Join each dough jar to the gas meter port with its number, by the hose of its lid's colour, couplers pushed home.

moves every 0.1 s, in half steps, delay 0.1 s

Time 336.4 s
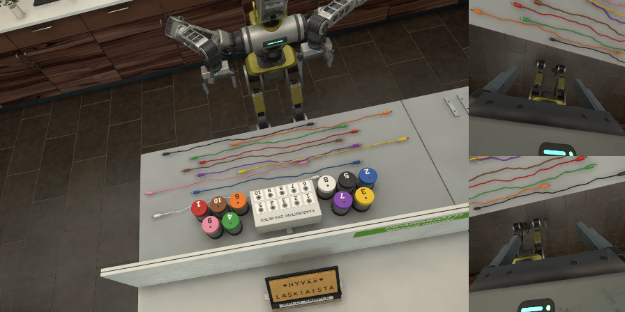C560 R442758478500600500401500484110e399718534 L541756489500600499401500484110e589713542

hold
R500494500 L500494500
R500480500e500482500 L500480500e500482500
R500464500e500464500 L500464500e500464500
R500454500e500456500 L500454500e500456500
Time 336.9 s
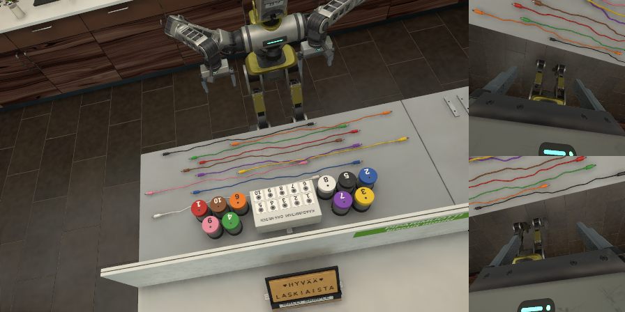C560 R442754478500600500401500484110e399716534 L541752489500600499401500484110e589712542

R500452500e502456500 L500452500e498458500
R500456500e502458500 L500456500e500458500
R500468500e498462500 L500468500e502460500
R500486500e496476500 L500486500e504474500
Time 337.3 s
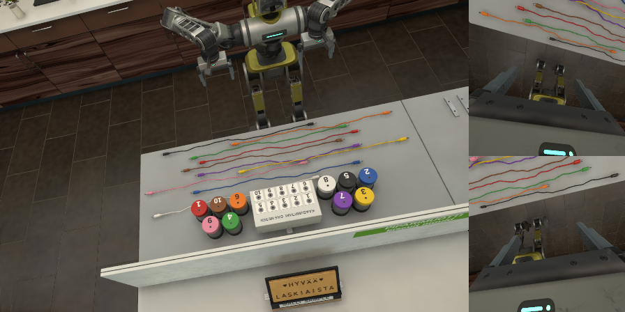C560 R442744478500600500401500484110e400707534 L541742489500600499401500484110e588702542

hold
hold
hold
hold
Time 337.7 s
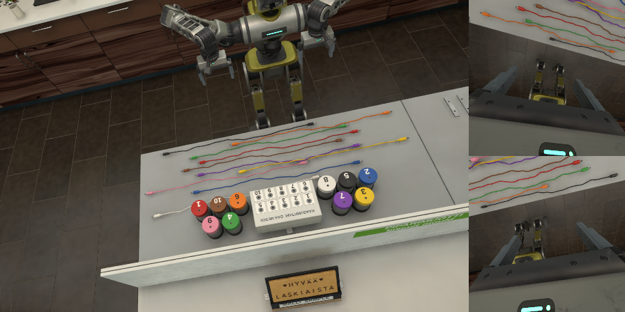C560 R442744478500600500401500484110e399704534 L541742489500600499401500484110e589699542

hold
B498500493
B495500478
R498500502 B491500462
L496498502 B488501449
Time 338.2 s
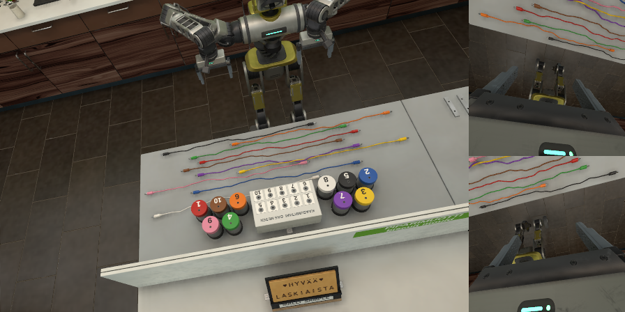C560 R439744480500600500401500487110e398704538 L539742489500600499401500487110e588699541

B485501439
R500498502 L500500500 B484501433
R498500502 B483501431
R498500502 B484501434
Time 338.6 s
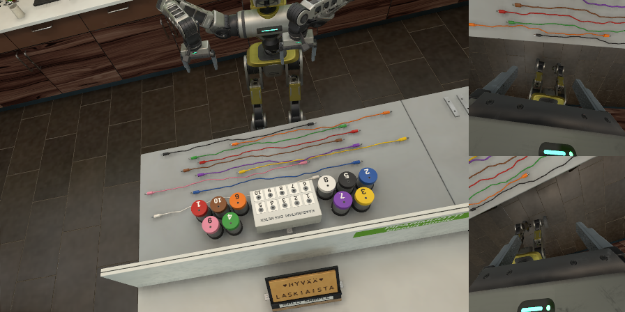C560 R421744499500600500400500505110e391704562 L521742489500600499400500505110e578699532

L500500500 B486501441
B489501452
R502500496 B492500465
L502500498 B496500481
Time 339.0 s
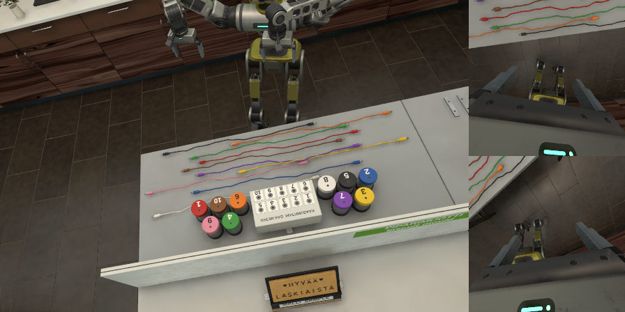C560 R407744521500600500403500523110e389704589 L504742493500600499403500523110e568699524

B502500492
R502500496 L504500498 B514500490
B529499478
B543499466
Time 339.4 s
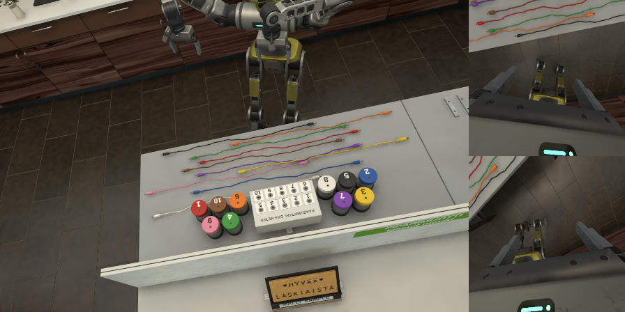C560 R404743524500600500404500527110e389704592 L499741492500600499404500527110e565699520

R494504496 L494504496 B553498458
R498502500 L496502498 B557498454
B557497454
B553498457
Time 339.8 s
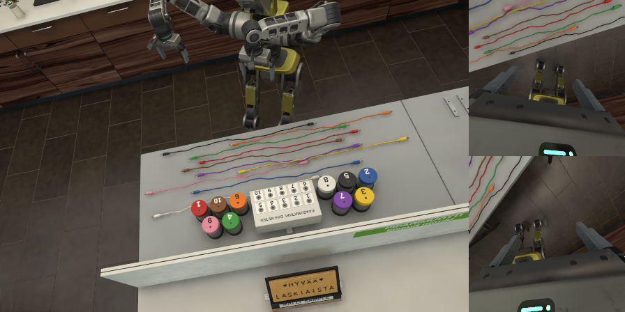C560 R389744515500600500408500538110e383704585 L480742472500600499408500538110e548699492

B545498463
B533499473
B518499485
R504498502 L506498504 B506500498
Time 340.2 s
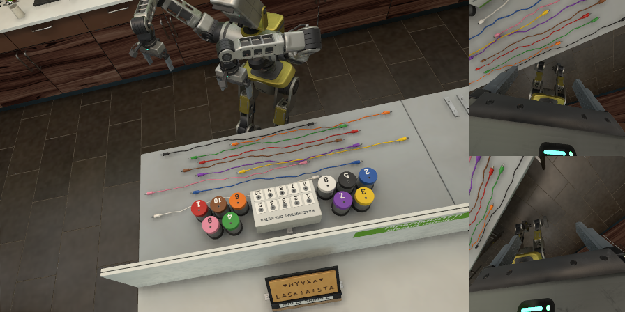C560 R374744508500600500413500549110e376704579 L459742455500600500413500549110e530699468

B502500511
B505500524
R500500496 B510500536
B515501547
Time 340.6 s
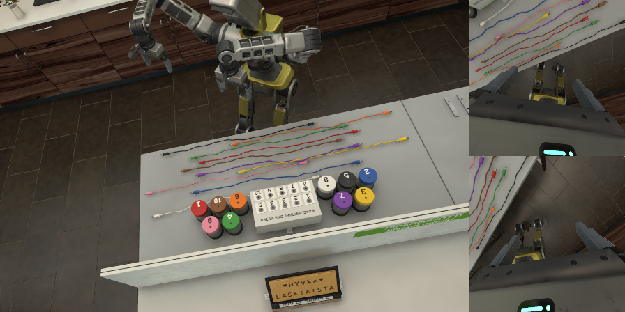C560 R375744504500600500411500546110e374704574 L462741454500600499411500546110e531699467

L502500498 B518501556
R502500498 B520501564
B522501570
R500500498 B523502574
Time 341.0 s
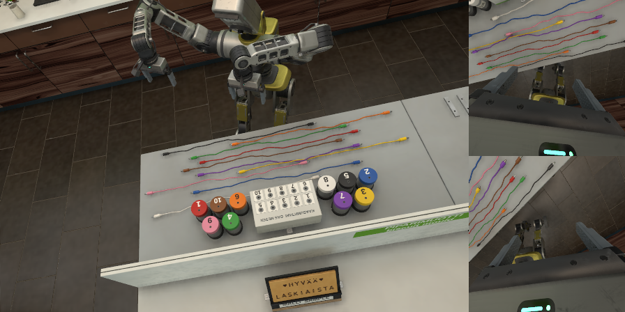C560 R381744480500600500405500531110e369703549 L475742445500600499405500531110e542699470

B523502576
B522502575
B521501572
B520501566
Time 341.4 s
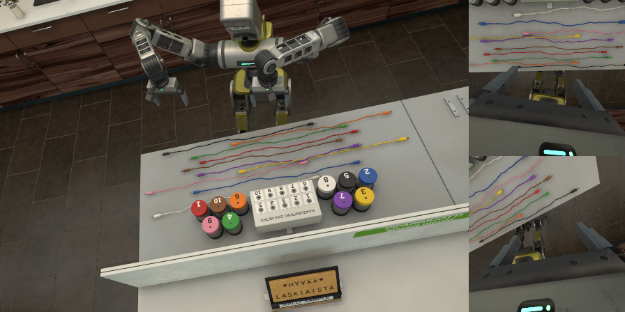C560 R397744449500600500400500508110e370703514 L497742436500600499400500509110e556699477

B518501559
B515501549
B512500539
B508500527
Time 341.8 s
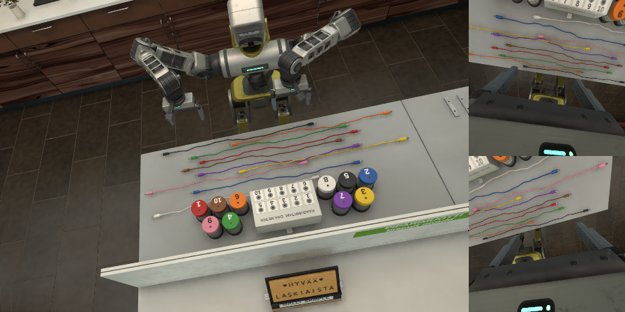C560 R414744428500600500400500490110e375703487 L514742433500600499400500490110e565699484

R496500502 L498500500 B504500514
L498500500
hold
R498500502
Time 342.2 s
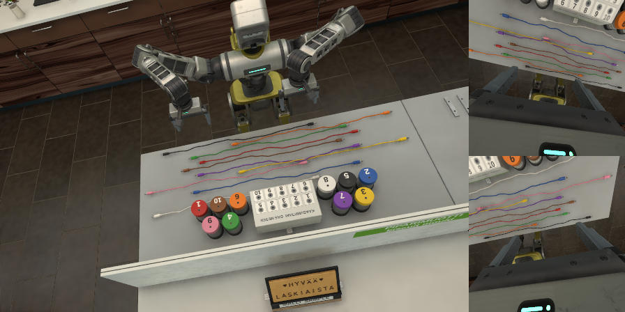C560 R420744423500600500401500485110e378703479 L519742433500600499401500485110e567699486

hold
hold
hold
L494500488498492512460
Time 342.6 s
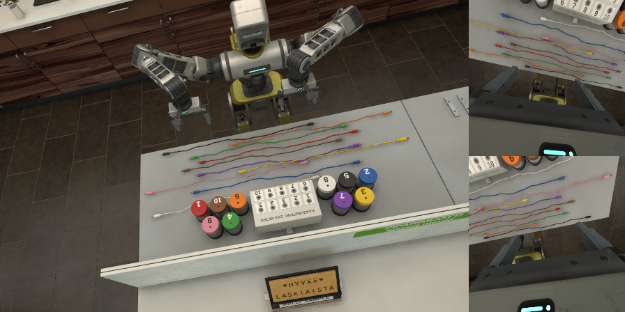C560 R419744423500600500401500485110e377704480 L519742433500600499401500485110e567699486

L489498476495484526460
L487496464493474538460
L487490456493466548460
L489482446494460556460e542530503
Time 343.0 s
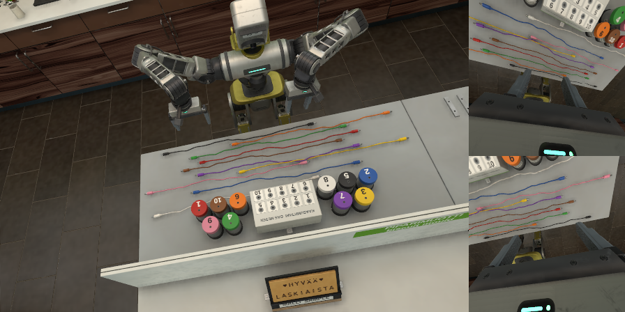C560 R419744423500600500401500485110e377704480 L517741427479598494407478471046e571702486

L494476438496454560500e542532505
L500472434498452560500e542534505
L508466432500452560500e542536507
L518462430502450560500e538536507
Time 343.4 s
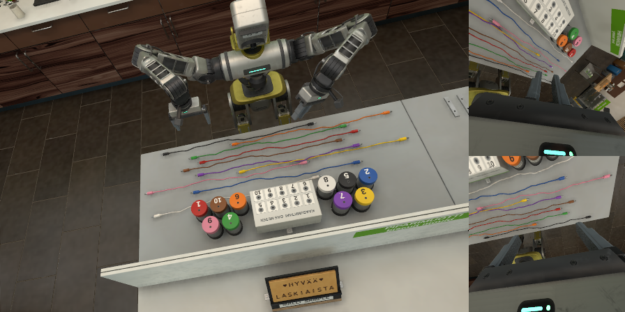C560 R419744423500600500401500485110e377704480 L516735414444580478440442445021e580709487

L526462429502450560500e536534509
L536462427504450560500
L544464427506450558500
L554466429506450558500
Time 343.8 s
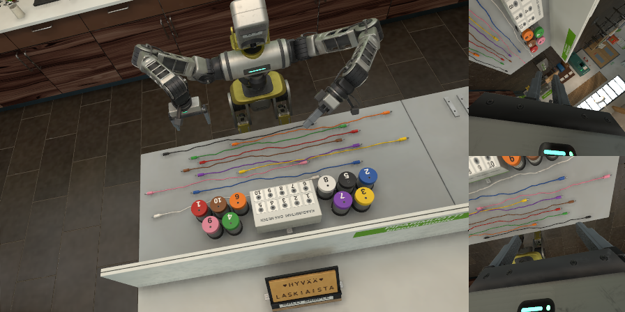C560 R419744423500600500401500485110e377703480 L523727398426550454495429430021e588717488

L564470432508450558500
L576478434510450558500
L584484436510450558500
L592494441510450558500e516516516
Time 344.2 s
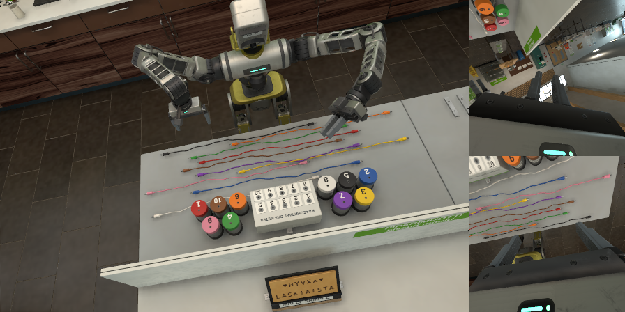C560 R419744423500600500401500485110e377704480 L538721383433522429551444434021e593723490

L598502447512448558500
L603510453512448556500
L607520459512448556500
L611534467515446554500
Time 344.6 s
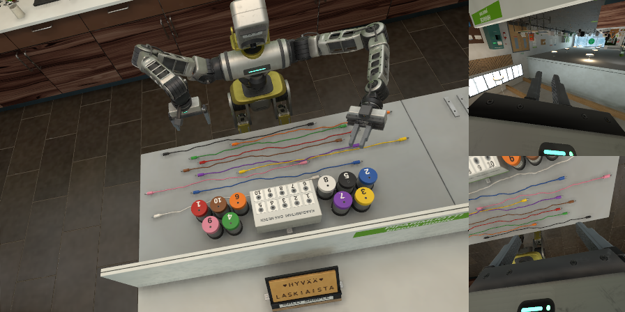C560 R419744423500600500401500485110e377704480 L560722372459505409589481459021e596726493

L611544475515446552500
L604556485515446552500
L598572493515444552500e490486494
L584588500517442550500e496504488
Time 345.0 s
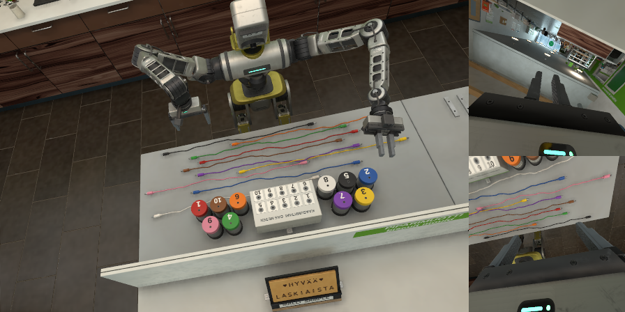C560 R419744423500600500401500485110e377704480 L583733368496505400597523498021e595723494

L574604510521442549500e506528484
L557616526525444547500e512542484
L545624539527444543500e514554482
L529624553527444537500e512556482
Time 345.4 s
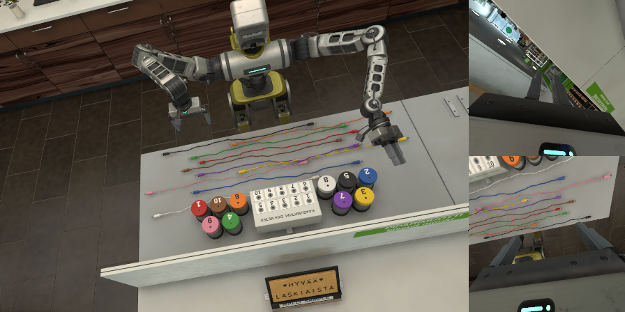C560 R419744423500600500401500485110e377704480 L598756372533526409574552542021e596728491

L518622565529446531500e507550480
L504614576531448525500
L494606588533450519500
L483594598536452511500
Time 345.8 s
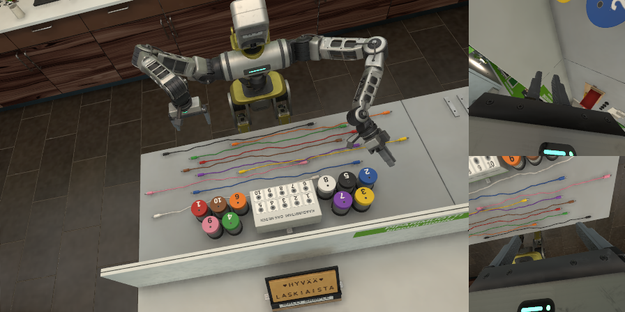C560 R419744423500600500401500485110e377704480 L601782387555554436538552577021e598738487

L475584603538454505500
L465566611538458499500e481500469
L459548617538464493500e481492473
L455532621536468489500e481496473
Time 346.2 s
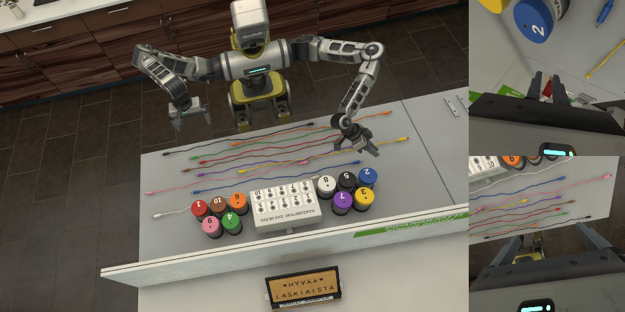C560 R419744423500600500401500485110e377704480 L594799410569568474508529596021e595740482

L453528619534470487500e477498469
L455548605530474487500e471506461
L464572587524478489500
L476588557516486492500
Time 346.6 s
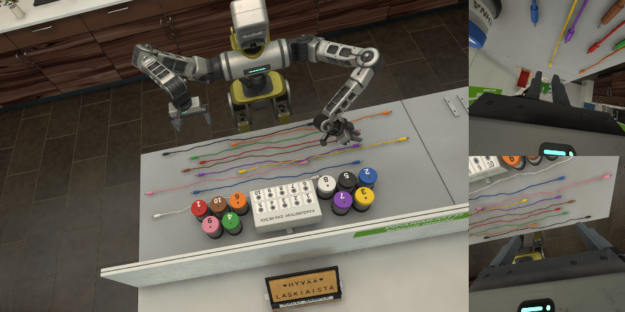C560 R419744423500600500401500485110e377704480 L584809434577564505489505599021e591740475

L489588528508492496500
L496574510
L498552502
L500528500
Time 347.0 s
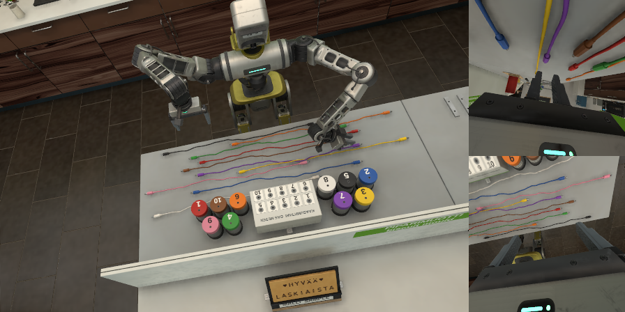C560 R419744423500600500401500485110e377704480 L581826440578561513484500599021e587750469

hold
hold
hold
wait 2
R500500500500502498500
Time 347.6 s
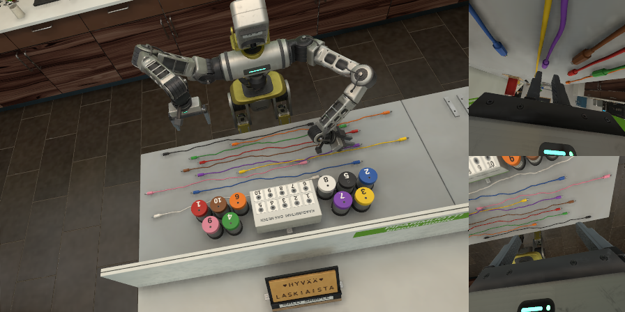C560 R419744423500600500401500485110e377704480 L582828440578562513484500599021e586752468

R500500498498504494500
R500500494496510488500e492502512
R500502492494516482500
R500500488493520476500e481508521
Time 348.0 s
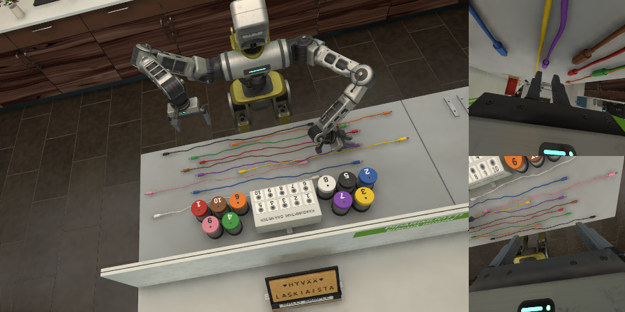C560 R419744422507600498401506490110e376704481 L582828440578562513484500599021e586752468

R500500484491526470500e479510527
R501496480489532464500e473516531
R501492474489536458500e469522531
R499486468489540450500e467526533
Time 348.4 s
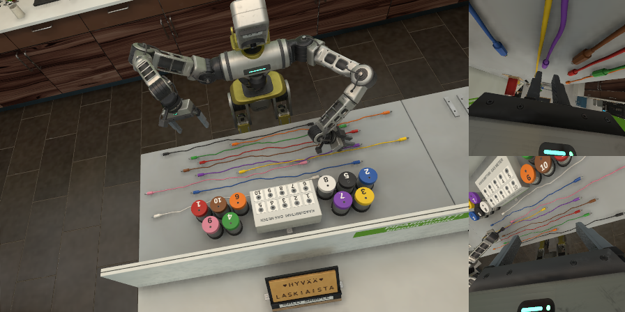C560 R419743418529595488405531510110e371707486 L582828440578562513484500599021e586752468

R495480464492544442500e465532537 Le502506502
R491474458492548436500e463540535
R485468452494550432500e463546533
R475464447496552426500e465552531
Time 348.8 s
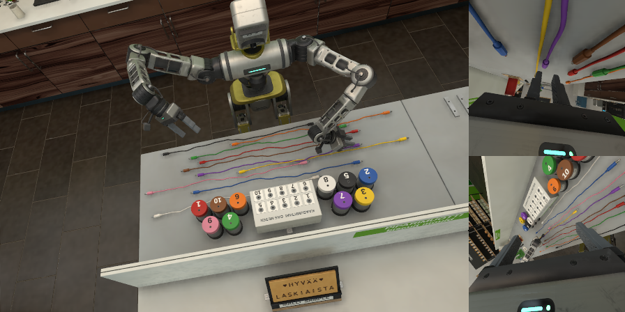C560 R418739410560572466437569535110e364714494 L582828440578562513484500599021e586753468

R464464443500554420500e465558527
R454466441504554416500e467562521
R446470436508554412500e472564513
R438482434514552410500e476566505
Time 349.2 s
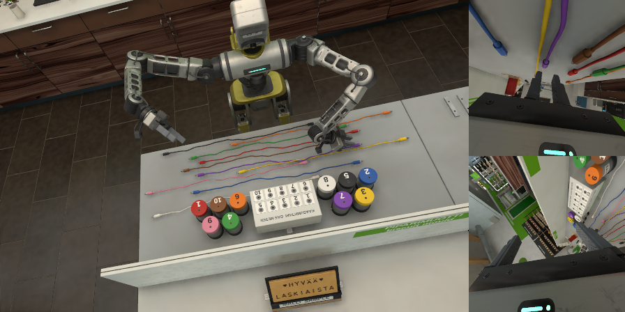C560 R410731397573531439506586550110e356726499 L582828440578562513484500599021e586753468

R432498434518548410500
R432516434522546411500
R438534434526544411500
R446554436530540415500
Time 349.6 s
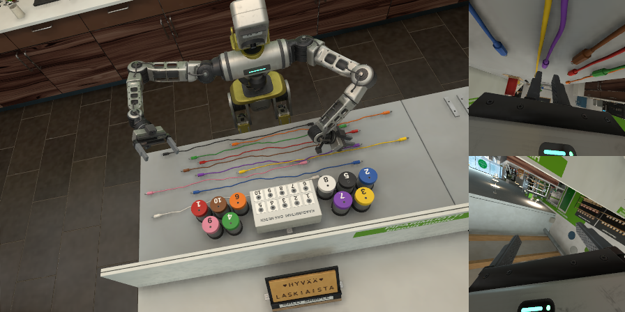C560 R395732382556497417573549547110e351740499 L582828440578562513484500599021e586753468

R460572441534538421500
R473586445538534427500
R491594452540530433500
R505600462540530439500
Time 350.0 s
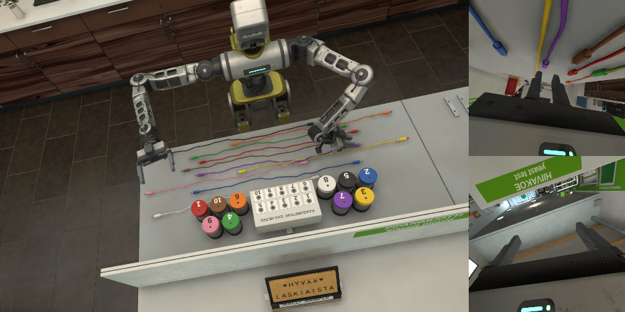C560 R388748370528497404595486528110e351752492 L582828440578562513484500599021e586753468

R517602472539528449500
R525598481539524457500
R530592489539522463500e511518458
R532584497535520471500e511494460
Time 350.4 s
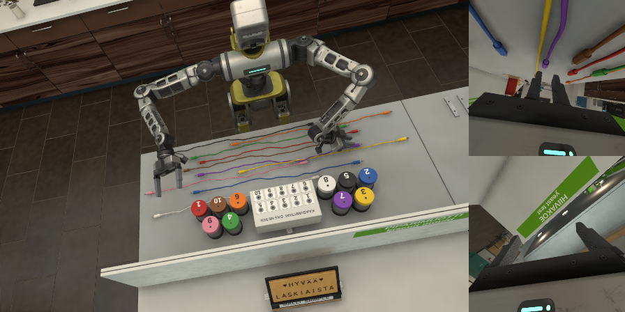C560 R393770364512520403585447500110e353761483 L582828440578562513484500599021e586753468

R532570503531518479500e511488464
R528566509530516483500e511494468
R524556511526514487500e511496472
R520544511520510491500
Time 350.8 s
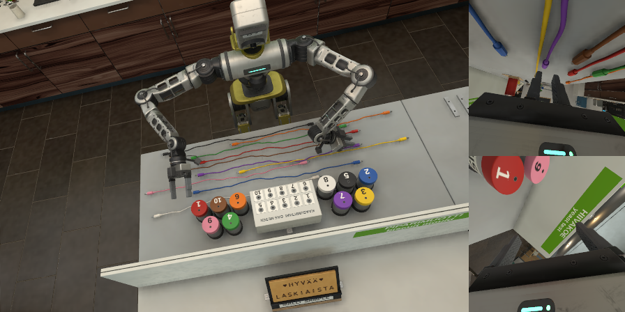C560 R399785365504541409574437475110e356760475 L582828440578562513484500599021e586753468

R516532510516508494500
R512524508512506496500
R506512504506504498500
R502506502
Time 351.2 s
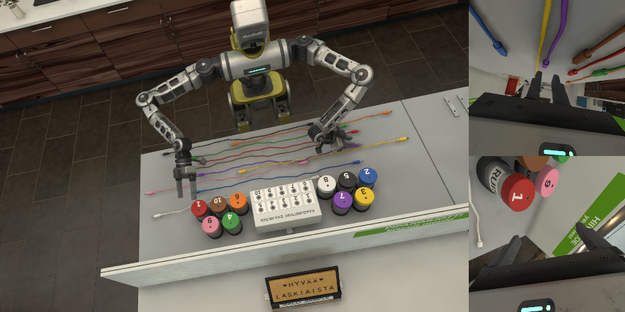C560 R402792367501550413569437464110e357760471 L582828440578562513484500599021e586753468

hold
hold
hold
R518508516506508504460
R537518533512516508460e517500468 L500500498
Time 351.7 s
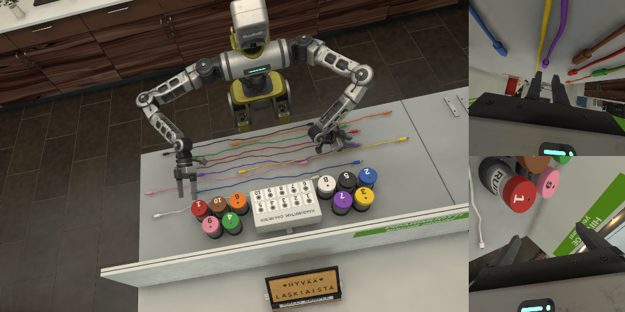C560 R402792367500550414569438464110e358760471 L582828440578562513484500599021e586753468

R559526550516526514460e532502445
R570532562519532519460
R578536572521536519460
R582538576523538519487
